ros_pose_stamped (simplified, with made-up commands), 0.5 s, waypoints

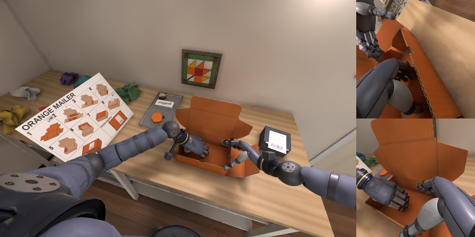R 478 -43 116, -18 75 -64, 97 26 4, 96, tips 15 -12 123, 21 104 125, 4 107 125, -13 107 122, -28 104 102. L 486 82 18, 23 -1 -97, -6 100 -2, 61, tips 15 -8 124, 21 -83 125, 4 -84 125, -12 -85 122, -28 -87 109. Base. Camera 120 29 663, 64 25 -73, 37 -93 0
right_pose: {position: {x: 0.4780, y: -0.0434, z: 0.1156}, orientation: {x: -0.545, y: -0.723, z: -0.272, w: 0.327}}
right_gripper: {position: 0.0960}
right_thumb: {thumb_x: 0.0154, thumb_y: -0.0123, thumb_z: 0.1230}
right_index: {index_x: 0.0208, index_y: 0.1040, index_z: 0.1248}
right_middle: {middle_x: 0.0041, middle_y: 0.1067, middle_z: 0.1255}
right_ring: {ring_x: -0.0131, ring_y: 0.1072, ring_z: 0.1220}
right_little: {little_x: -0.0280, little_y: 0.1044, little_z: 0.1022}
left_pose: {position: {x: 0.4858, y: 0.0824, z: 0.0183}, orientation: {x: -0.031, y: 0.993, z: -0.007, w: 0.116}}
left_gripper: {position: 0.0608}
left_thumb: {thumb_x: 0.0149, thumb_y: -0.0078, thumb_z: 0.1245}
left_index: {index_x: 0.0208, index_y: -0.0833, index_z: 0.1254}
left_middle: {middle_x: 0.0037, middle_y: -0.0840, middle_z: 0.1255}
left_ring: {ring_x: -0.0123, ring_y: -0.0847, ring_z: 0.1219}
left_little: {little_x: -0.0278, little_y: -0.0870, little_z: 0.1094}
base: {forward: 0.0000, left: 0.0000, turn_left: 0.000}

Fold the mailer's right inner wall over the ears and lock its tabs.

right_pose: {position: {x: 0.4816, y: -0.0539, z: 0.1255}, orientation: {x: -0.521, y: -0.773, z: -0.242, w: 0.270}}
right_gripper: {position: 0.0673}
right_thumb: {thumb_x: 0.0145, thumb_y: 0.0081, thumb_z: 0.1245}
right_index: {index_x: 0.0206, index_y: 0.0880, index_z: 0.1257}
right_middle: {middle_x: 0.0042, middle_y: 0.0870, middle_z: 0.1255}
right_ring: {ring_x: -0.0122, ring_y: 0.0882, ring_z: 0.1216}
right_little: {little_x: -0.0276, little_y: 0.0910, little_z: 0.1084}
left_pose: {position: {x: 0.4858, y: 0.0847, z: 0.0040}, orientation: {x: -0.029, y: 0.993, z: -0.006, w: 0.111}}
left_gripper: {position: 0.0584}
left_thumb: {thumb_x: 0.0156, thumb_y: -0.0121, thumb_z: 0.1247}
left_index: {index_x: 0.0223, index_y: -0.0854, index_z: 0.1259}
left_middle: {middle_x: 0.0038, middle_y: -0.0840, middle_z: 0.1254}
left_ring: {ring_x: -0.0123, ring_y: -0.0848, ring_z: 0.1219}
left_little: {little_x: -0.0276, little_y: -0.0864, little_z: 0.1091}
